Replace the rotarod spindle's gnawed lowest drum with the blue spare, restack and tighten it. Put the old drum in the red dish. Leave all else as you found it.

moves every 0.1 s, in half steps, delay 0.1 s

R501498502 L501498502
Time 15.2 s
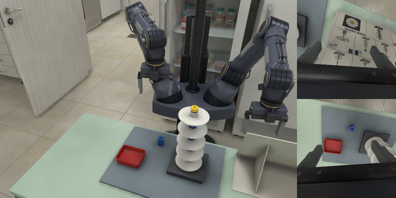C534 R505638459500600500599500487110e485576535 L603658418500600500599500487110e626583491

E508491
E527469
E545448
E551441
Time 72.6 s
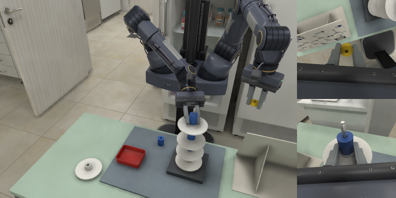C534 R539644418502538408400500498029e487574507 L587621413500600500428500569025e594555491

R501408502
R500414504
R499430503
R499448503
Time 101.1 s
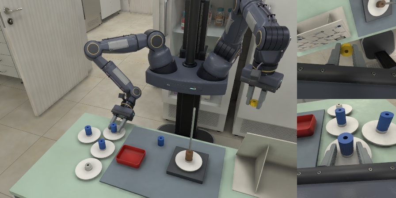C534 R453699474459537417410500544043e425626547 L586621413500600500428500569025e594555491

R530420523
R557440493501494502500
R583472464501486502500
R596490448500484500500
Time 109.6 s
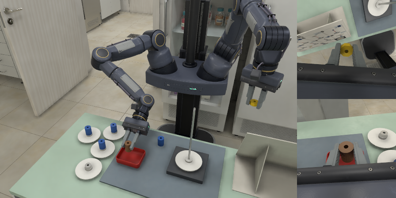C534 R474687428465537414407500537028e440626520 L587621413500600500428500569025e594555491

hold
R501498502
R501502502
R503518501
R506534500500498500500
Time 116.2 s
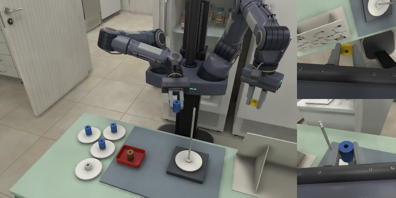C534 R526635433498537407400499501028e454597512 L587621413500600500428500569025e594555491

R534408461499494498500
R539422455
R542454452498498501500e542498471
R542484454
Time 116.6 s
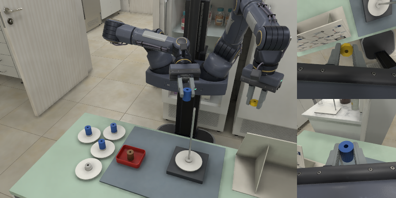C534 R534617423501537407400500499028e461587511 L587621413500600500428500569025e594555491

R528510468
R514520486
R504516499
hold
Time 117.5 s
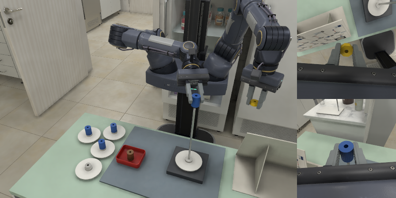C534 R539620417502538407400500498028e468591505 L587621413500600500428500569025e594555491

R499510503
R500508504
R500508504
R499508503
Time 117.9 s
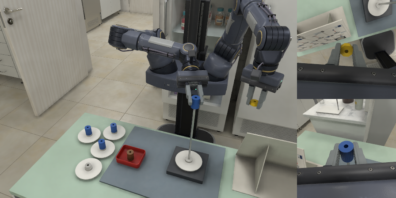C534 R539622417502538407400500498028e467592505 L587621413500600500428500569025e594555491

R499510503
R501510502
R501508502
R499508503
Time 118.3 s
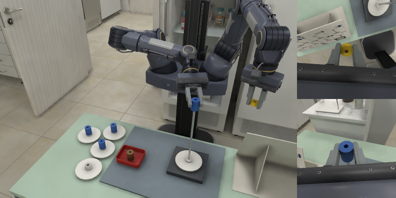C534 R539624417502538407400500498028e467593504 L587621413500600500428500569025e594555491

R499508503
R499508503
R501508502
R499508503
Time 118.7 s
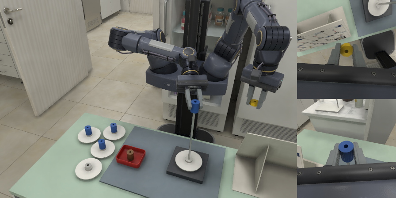C534 R539626417502538407400500498028e467594504 L587621413500600500428500569025e594555491

hold
R499500503
hold
hold
R499524503
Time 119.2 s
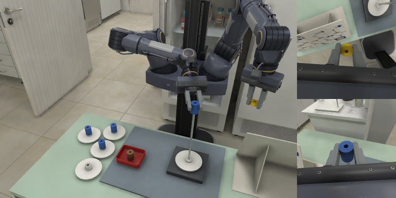C534 R539627417502538407400500498028e467595504 L587621413500600500428500569025e594555491

R499552503
R499580503
R499594503e498562484
R499608503e502572482
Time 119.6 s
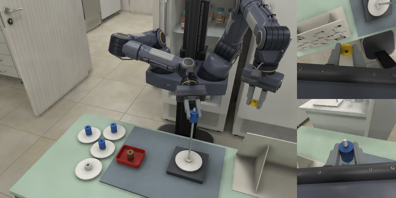C534 R539640417502538407400500498028e467600502 L587621413500600500428500569025e594555491

R501608502e504574483
R499606503e504572488
R499610503502500499500e507576491 Le499502496
R499608503
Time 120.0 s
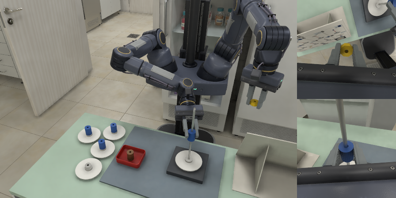C534 R539664417502538407400500498028e468616498 L587621413500600500428500569025e594555491

R499596503
R499582503
R501558502
R499536503
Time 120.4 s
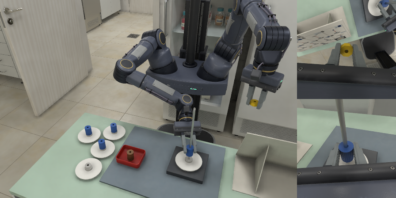C534 R539684417502538408400500498028e470630497 L587621413500600500428500569025e594555491

R499522503
R499514503
R501508502
R501504502
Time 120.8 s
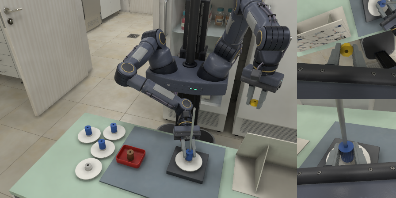C534 R539689417502538408400500498028e471635498 L587621413500600500428500569025e594555491

R501502502500500500515
hold
hold
hold
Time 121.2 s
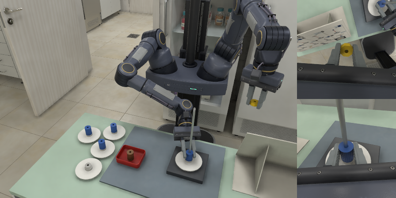C534 R539689417502538408400500498028e471635497 L587621413500600500428500569025e594555491

hold
R498498501
hold
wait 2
R499494515
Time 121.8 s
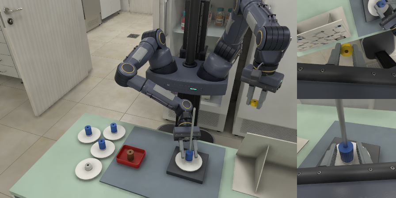C534 R539689417502539408400500498043e471635497 L587621413500600500428500569025e594555491

R500488528
R498484539
R495482549
R479482562498504501500
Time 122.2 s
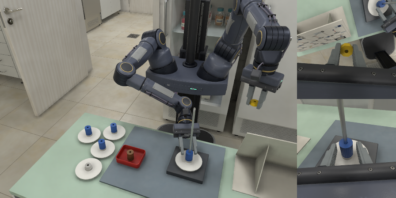C534 R539688422502539408400500498043e469634498 L587621413500600500428500569025e594555491

R457484572498508501500
R430490570500512500500
R410496562500514500500
R403502561501516502500
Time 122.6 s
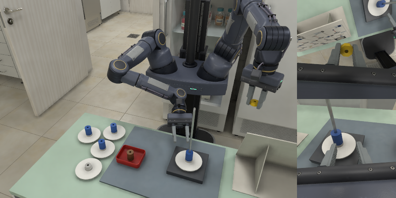C534 R530685436497538408400500503043e460633503 L587621413500600500428500569025e594555491

R401502561501518502500
R403502559498518501500
R401502559498518501500
R403502559500516500500e446484561
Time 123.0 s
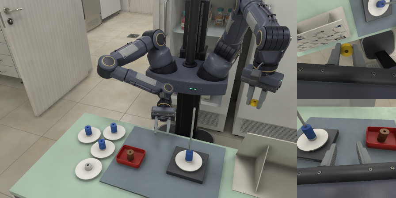C534 R508685449486538409401500515043e446632514 L587621413500600500428500569025e594555491

R403502559500516500500
R403502561500518500500
R401502561500518500500
R401500561500518500500
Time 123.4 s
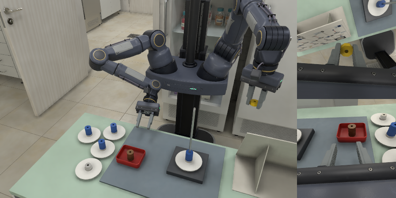C534 R487686461475538411404500527043e434629529 L587621413500600500428500569025e594555491

R405502560498516501500e464470578
R409502558499516503500
R414502554501516502500
R433508538500512500500
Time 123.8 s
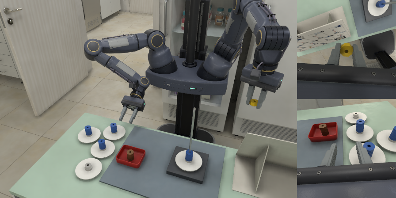C534 R466686474464537414408500539043e425623546 L587621413500600500428500569025e594555491

R456512519500508500500
R479510506
hold
hold
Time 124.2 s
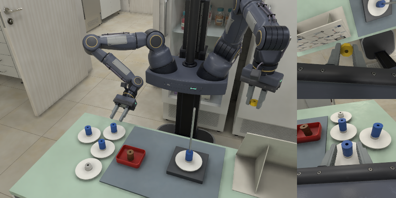C534 R456688479459538417410500544043e423620555 L586621413500600500428500569025e594555491

R501498502
hold
hold
R503498501
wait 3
R499518492
R493536481497500499500
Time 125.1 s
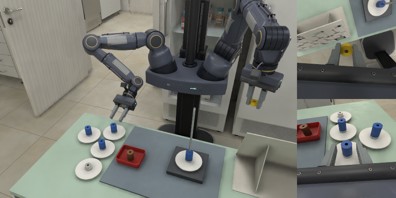C534 R456689479459538417410499545043e423620555 L587621413500600500428500569025e594555491

R490546474
R488546475
R491538482
R496528489
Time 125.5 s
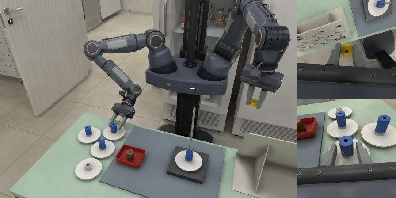C534 R453699473459537417410500545043e424628553 L586621413500600500428500569025e594555491

R498516494
R499506498
hold
hold
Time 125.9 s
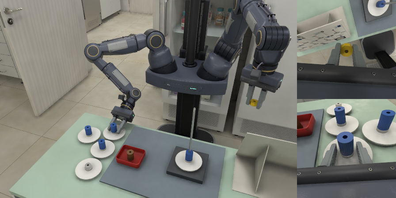C534 R453702472459537417410500544043e424631552 L587621413500600500428500569025e594555491

R501498502500500500460
R501498502500500500460
R501498502500500500460
R503498501500500500461
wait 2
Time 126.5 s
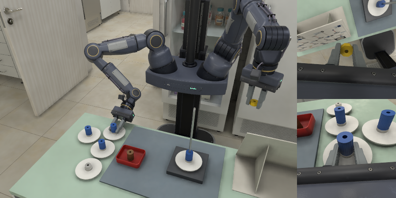C534 R453702472459537417410500545029e424631552 L587621413500600500428500569025e594555491

hold
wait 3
R501474502
R504448500
R518422491500498500500e499438487
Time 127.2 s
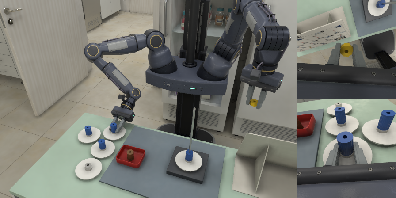C534 R453700472459537417410501545029e424630552 L586621413500600500428500569025e594555491

R533408481500496500500e507426474
R551412470501490502500
R562416461501486502500
R569420456498484501500
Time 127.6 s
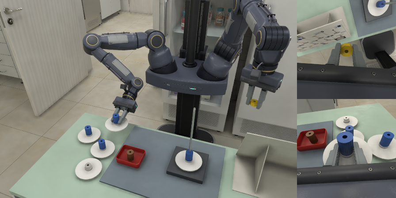C534 R459683468462538416409500541029e425616548 L587621413500600500428500569025e594555491

R569424456498484501500
R572422458500484500500
R572422458500486500500
R570424458498486501500
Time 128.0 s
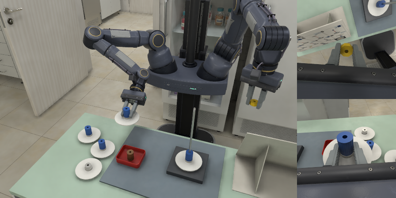C534 R474666459472538412405500530029e430604539 L586621413500600500428500569025e594555491

R571422456498484501500
R570424458500486500500
R572422458500486500500
R570424458500486500500
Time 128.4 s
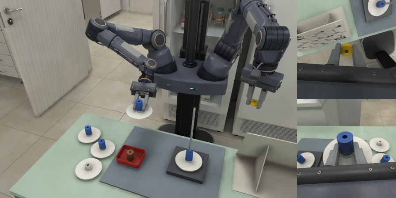C534 R489650449481537409402500520029e438592533 L587621413500600500428500569025e594555491

R568424459500484500500
R569424461500484500500
R570422460500486500500
R570426460498484501500
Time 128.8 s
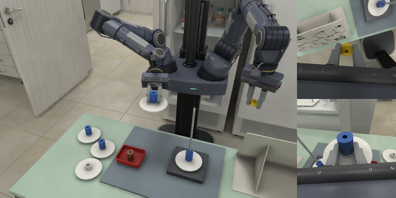C534 R504634440492538408400499509029e446581529 L587621413500600500428500569025e594555491

R570432460497484499500
R572442458499488498500
R572458458500494500500
R572476458
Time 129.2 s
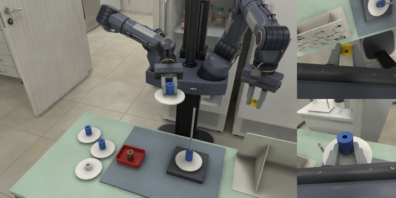C534 R520620431501538407400500499029e455576524 L587621413500600500428500569025e594555491

R570488458
R563496463
R549502471
R531512482
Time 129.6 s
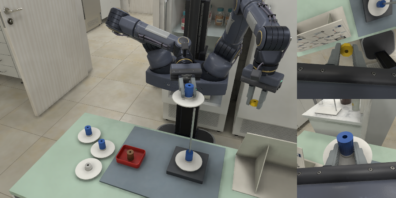C534 R535617421502538407400500498029e467577513 L587621413500600500428500569025e594555491

R514520492
R504514500
hold
hold
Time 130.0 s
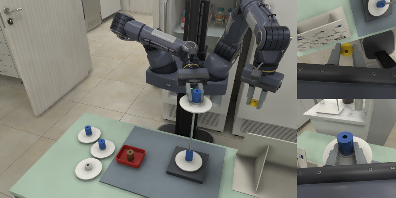C534 R539620418502538407400500498029e471580509 L587621413500600500428500569025e594555491

hold
hold
hold
R497498503
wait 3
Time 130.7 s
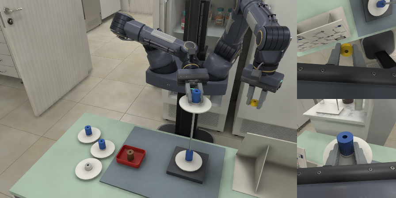C534 R539620418502538407400500498029e471580509 L587621413500600500428500569025e594555491

R499500503
R501504502
R501508502e497514493
R499508503
R499510503
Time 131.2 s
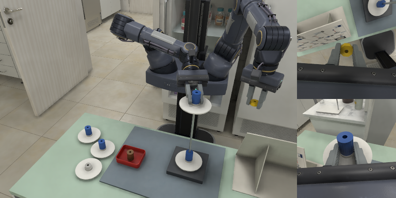C534 R539622418502538407400500498029e471581508 L587621413500600500428500569025e594555491

R501510504
R501510504
R499508503
R499508503
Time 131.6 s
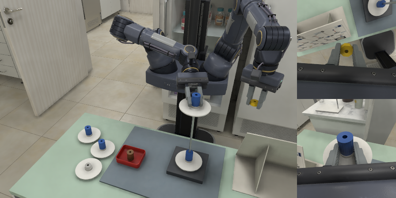C534 R539624418502538407400500498029e470583507 L587621413500600500428500569025e594555491

R501508502
R501510502
R500508504
R500510504
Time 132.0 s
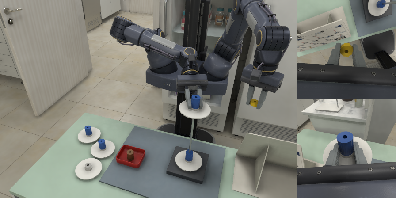C534 R539627418502538407400500498029e470584507 L587621413500600500428500569025e594555491

R499508503
R499510503
R499508503
R499508503
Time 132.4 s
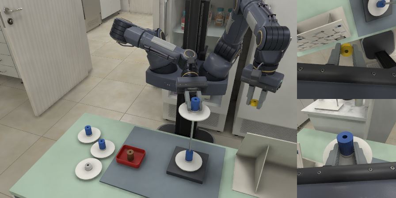C534 R539629418502538407400500498029e470586506 L587621413500600500428500569025e594555491

R499508503
R499510503
R499510503
R499508503
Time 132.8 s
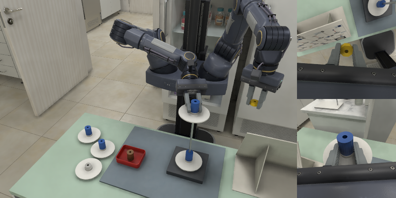C534 R539632418502538407400500498029e470587505 L587621413500600500428500569025e594555491

hold
hold
hold
R499520503
R499546503
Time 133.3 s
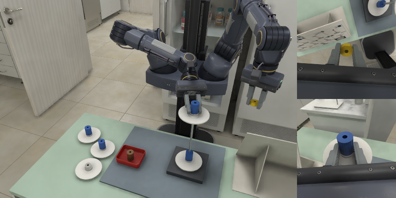C534 R539633418502538407400500498029e470588505 L587621413500600500428500569025e594555491

R499574503
R499590503
R499600503
R499600503
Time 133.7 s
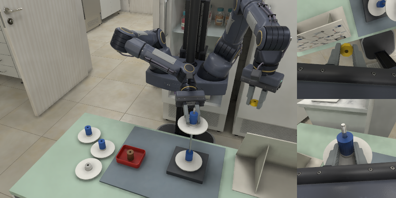C534 R539647418502538407400500498029e471597501 L587621413500600500428500569025e594555491

R500600504
R499592503
R499572503
R500554504
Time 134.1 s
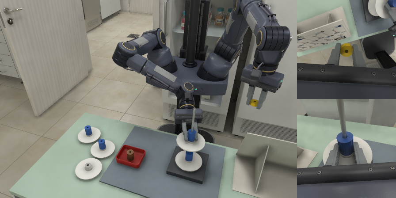C534 R539669418502537407400500498029e472611497 L587621413500600500428500569025e594555491

R500532504
R499520503
R499512503
R499508503
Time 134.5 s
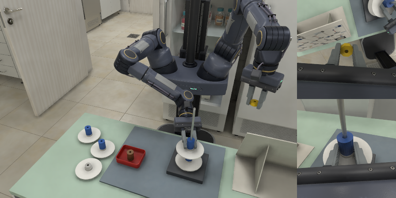C534 R539678418502537407400500498029e473618496 L587621413500600500428500569025e594555491

R499504503
R499502503500500500514
hold
hold
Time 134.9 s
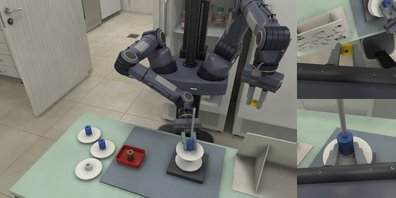C534 R539679418502537407400500498029e473619496 L587621413500600500428500569025e594555491

hold
hold
hold
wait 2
R499494515
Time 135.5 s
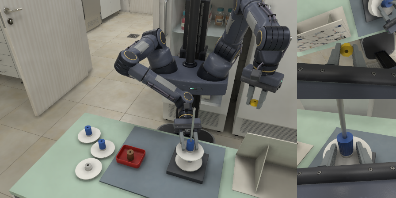C534 R539679418502538407400500498043e473619496 L587621413500600500428500569025e594555491

R498488529
R498484539
R494482547
R475484559500504500500
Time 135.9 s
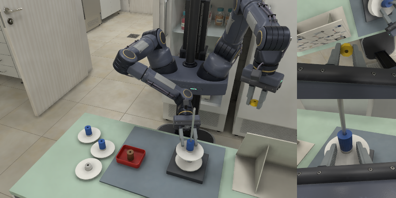C534 R539677423502538407400500498043e471618496 L587621413500600500428500569025e594555491

R450486566500508500500
R423496557500512500500
R403506548500516500500
R392512543500518500500
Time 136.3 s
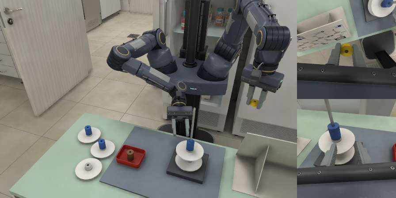C534 R529675436497538407400500503043e463615501 L587621413500600500428500569025e594555491

R392510542500518500500
R391510544500516500500
R391510544500516500500
R396510542500518500500
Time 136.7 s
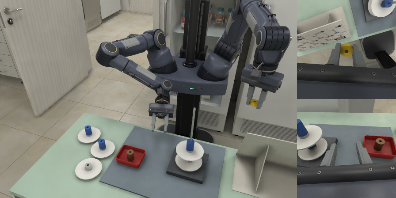C534 R505678445486538409401500515043e448614512 L587621413500600500428500569025e594555491

R394512543500518500500e450488560
R392510543498518501500e452484564
R394510543498516501500e457486566
R394510543500516500500
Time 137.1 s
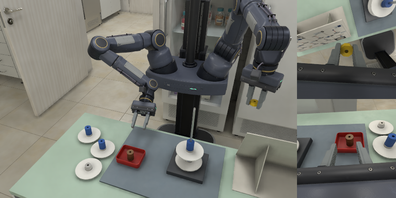C534 R482680454475538411404500528043e437612525 L587621413500600500428500569025e594555491

R394510543500518500500
R393510545500518500500
R397510544500516500500
R394510543500516500500e481480563
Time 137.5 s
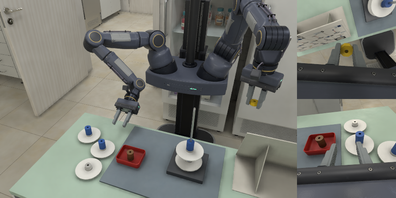C534 R459683462464538415408500539043e429609540 L587621413500600500428500569025e594555491

R396510542500516500500
R401510542500518500500
R408510540500518500500
R428514525500512500500
